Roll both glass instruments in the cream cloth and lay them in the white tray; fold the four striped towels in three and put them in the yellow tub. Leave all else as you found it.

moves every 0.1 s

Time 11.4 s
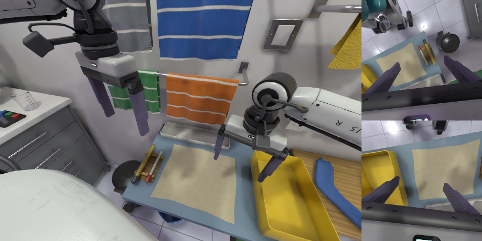C540 R542599313500600500416500554128e592536257 L459562323500600500415500553128e388503300 E533540

hold
B498500505
B491500519
B483499537
R497499499 L497499498 B476499551
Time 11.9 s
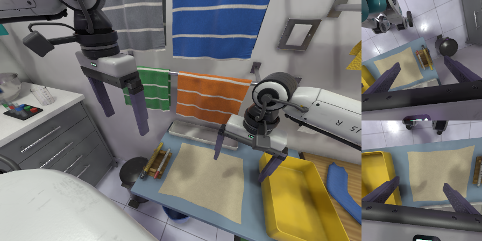C540 R542599313500600500416500554128e594536256 L459562323500600500415500553128e391503303 E533540

B472499560
B470499563
B472498559
B477498549
B485499534
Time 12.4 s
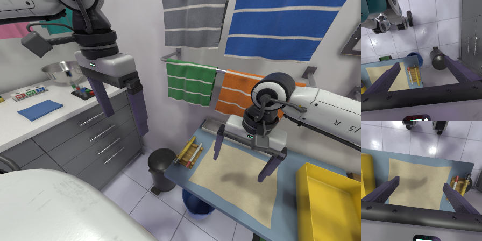C539 R542599313500600500416500554128e593536257 L459561323500600500415500553128e390503302 E533540

B494500516
R502501501 L502501502
hold
hold
hold
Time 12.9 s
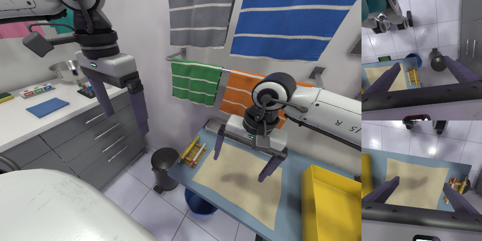C540 R542599313500600500416500554128e592536257 L459562323500600500415500553128e388503300 E533540

hold
hold
E499500
E486497
E458490
E425482
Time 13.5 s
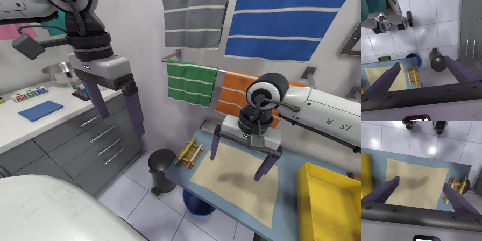C539 R540599314500600500414500551128e591537260 L457562322500600500414500551128e386503296 E531539

E401477
E396476
E412479
E443486
hold
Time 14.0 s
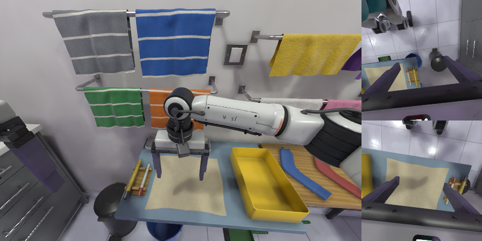C533 R496601323500600500400500505128e568539299 L419564292500600500400500505128e369505236 E504533

hold
hold
hold
hold
hold
R506502499500500500460
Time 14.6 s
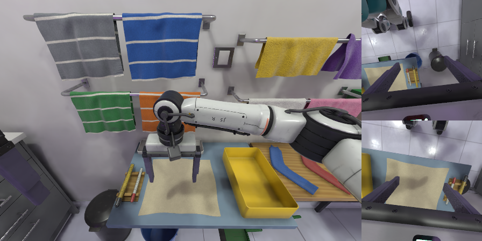C532 R491602323500600500400500499128e563539303 L416564287500600500400500499128e369505228 E500532

R514503498500500500460
R522505497500500500460
R527507497
R531508496500500500460
R534508496500500500460
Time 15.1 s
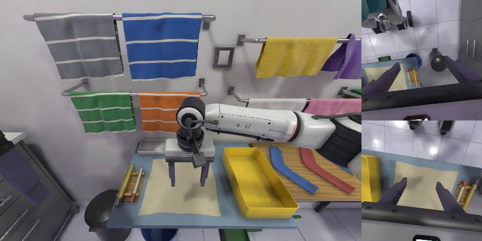C532 R505605321500600501400500499075e576541302 L416564287500600500400500499128e369505228 E500532

R534509495499500500460
R534509495499500500476
R534508495
R535508496
R535509496500500499500
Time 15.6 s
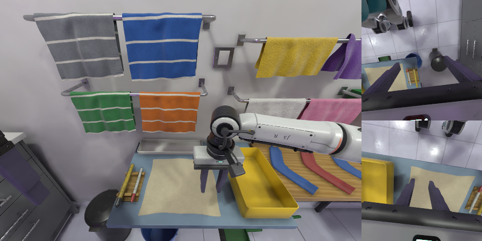C532 R524610319499600500400499499040e594544295 L416564287500600500400500499128e369505228 E500532

R534509495
R531508496
R529507496
R524506497
R517505498
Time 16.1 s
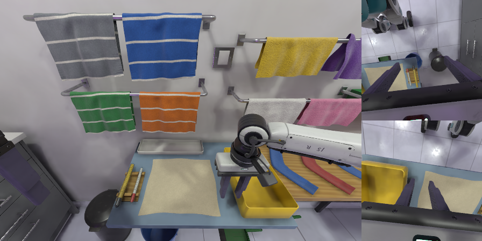C532 R538614317500600500400500499040e607546286 L416564287500600500400500499128e369505228 E500532

R509502499
hold
hold
R499500500
hold
L499500501
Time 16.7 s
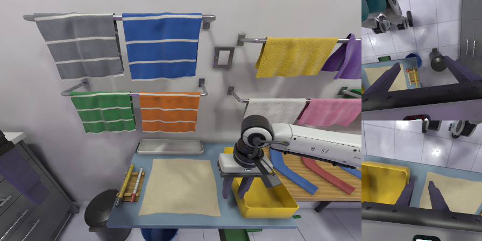C532 R540614317500600500400500499040e608546285 L416564287500600500400500499128e369505228 E500532

L496501503501498499500
L492502505502496497500
L489504508502494495500e492516494
L486507511502492494500e491519494
L483510513503491493500e490526495
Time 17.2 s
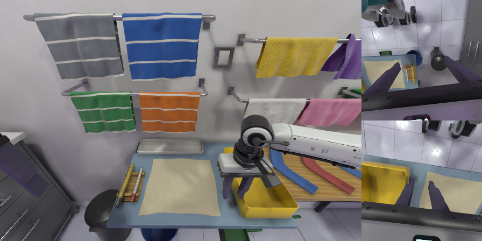C532 R540614317500600500400500499040e609546285 L412566289505600503401506492128e365512226 E500532

L482514515503490492500e489533496
L482519517502490492500e490537501
L484524519501490491500e491542504
L488530520500491491500
L495535522499493491500e497547513
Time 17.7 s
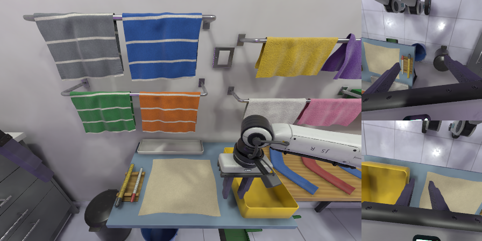C532 R540614317500600500400500499040e608546285 L403576298521597509406523474128e360534227 E500532

L502539524498495492500e500548521
L511542526497497493500e505545528
L520542528497500495500e510542535
L528542528496502497500e515539540
L535539529496504500500e519532543
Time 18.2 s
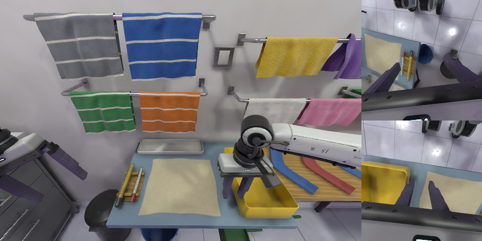C532 R540614317500600500400500499040e609546285 L409600314535594503412534467128e364559244 E500532

L540534528497506502500e523524545
L542529527499508505500e526517545
L542525525500509507500e528511544
L540520523501510509500e529505542
L536515522502510510500e529499539
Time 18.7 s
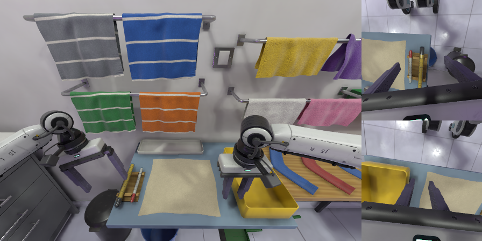C532 R540614317500600500400500499040e608546285 L432616328524597495405523481128e379568269 E500532

L532510520503509510500e528496534
L527506517504508510500e526494529
L521503515504507510500e523492524
L517502513504506508500e520493519
L513501511503505507500e516493514
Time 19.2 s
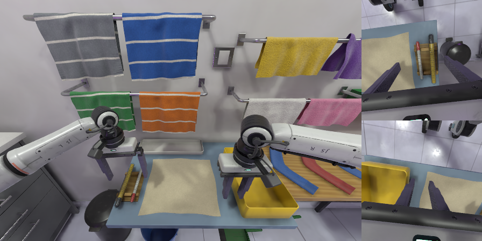C532 R540614317500600500400500499040e608546285 L444619337506600497400506495128e393564284 E500532

L508500508503503505500e511494510
L504499504
L502500501501501500500
hold
L500500500500500500500
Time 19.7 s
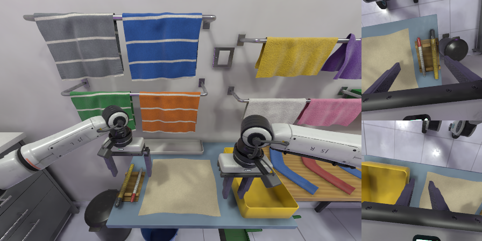C532 R540614317500600500400500499040e608546285 L448619340500600500400500500128e396563287 E500532

hold
L500500500500500500460
L500502501500500500460
L500505501500500500460
L500508501500500500460
L500509501500500500460
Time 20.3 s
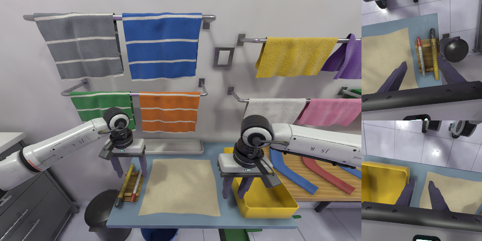C532 R540614317500600500400500499040e608546285 L448621340500600500400500500088e396563287 E500532

L500511501500500500460
L500512502500500500460
L500512502500500500471
L501512502
L501512502
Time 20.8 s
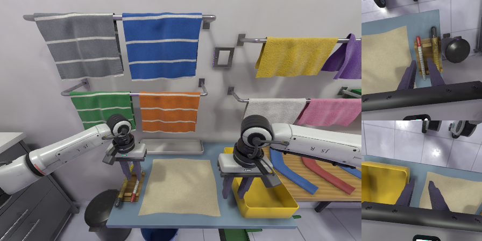C532 R540614317500600500400500499040e608546285 L448628341500600500400500500032e397566287 E500532

L500512502
L500512502
L501512501
L501512501
L500512502
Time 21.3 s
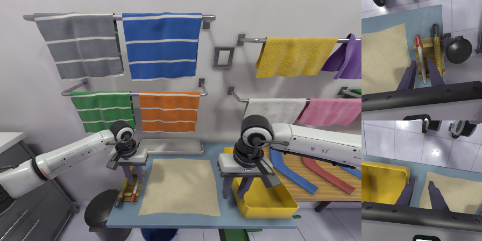C532 R540614317500600500400500499040e608546285 L448635342500600500400500500032e398568286 E500532

L500512502
L500510502
L500508502
L500506501
hold
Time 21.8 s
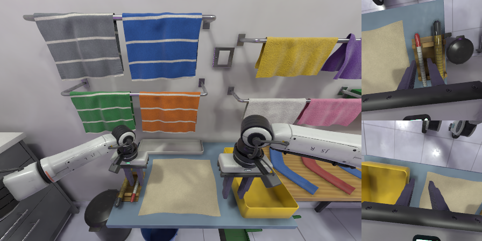C532 R540614317500600500400500499040e608546285 L448639343500600500400500500032e399570286 E500532

hold
hold
L500500500500499500496
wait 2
L500500500500501500496
hold
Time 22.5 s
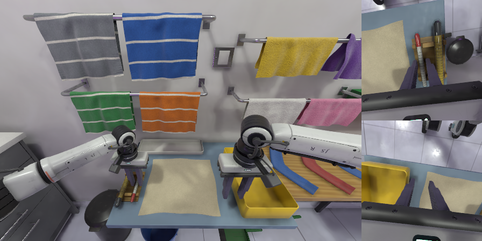C532 R540614317500600500400500499040e608546285 L448640343500600500400500499024e399570286 E500532

L500500500500500500496
hold
L500500500500500500496
hold
L500500500500500500496
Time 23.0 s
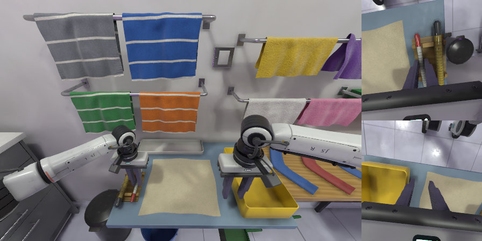C532 R540614317500600500400500499040e608546285 L448640343500600500400500500016e399570286 E500532

hold
L500500500500500500496
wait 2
L500490500
L500481500
L501478501499498500500
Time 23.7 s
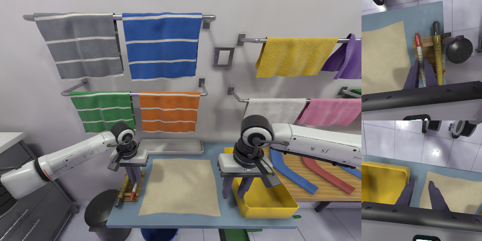C532 R540614317500600500400500499040e608546285 L448635343500600500400500500014e398568287 E500532

L502480500499496500500
L505486499500491500500
L509493498500486500500
L515496497500484500500
L518497496500484500500
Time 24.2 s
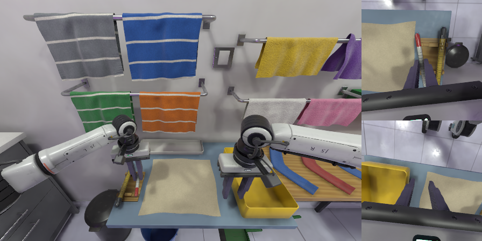C532 R540614317500600500400500499040e609546285 L452629342500600500402500480014e400567289 E500532

L520498495500483500500
L523498495500483500500
L524499495500484500500
L523499495500484500500
L521500495500484499500
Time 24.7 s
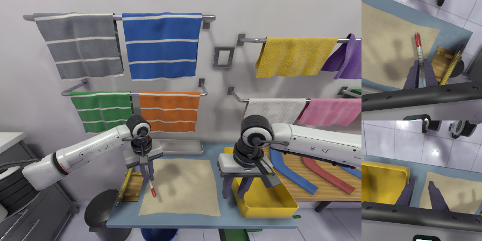C532 R540614317500600500400500499040e608546285 L464628340500600500413500451014e408568292 E500532

L520500495500483499500
L519500495500483500500e515507503
L519500495500484500500
L518501495500484500500
L517501495500483500500
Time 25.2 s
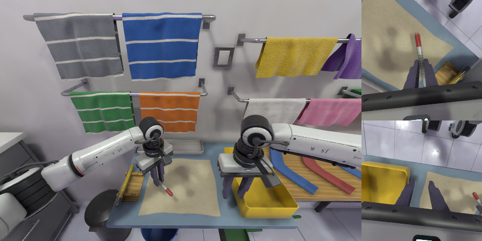C532 R540614317500600500400500499040e608546285 L475628337500600500433500426014e415571293 E500532

L518502495500483500500
L518503495500484500500
L517503495500484499500
L517503495500484499500
L517503495500484500500
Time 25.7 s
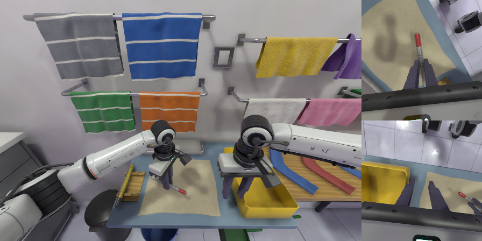C532 R540614317500600500400500499040e608546285 L483629335500600500456500410014e422574294 E500532

L517505495500483500500
L517506496500483500500
L516506496500484500500
L515508496500485500500
L513512497500487499500
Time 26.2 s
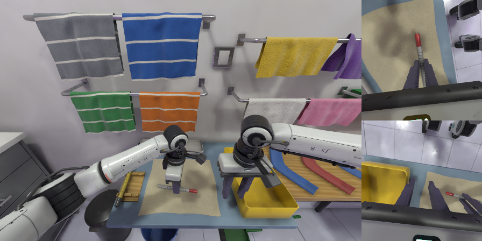C532 R540614317500600500400500499040e608546285 L493633332500600500489500401014e430577294 E500532

L510516498500490499500e510511495
L507517499500493500500
L504513499501496500500
L501508500
L499505500
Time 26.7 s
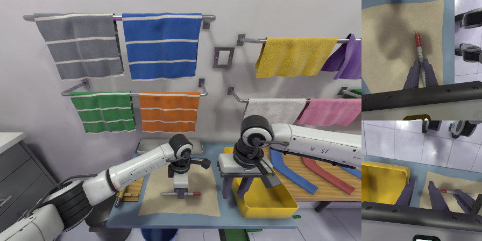C532 R540614317500600500400500499040e608546285 L497640332500600500501500400014e433581292 E500532

L500504500
L500503500
L500502500
hold
L500501500
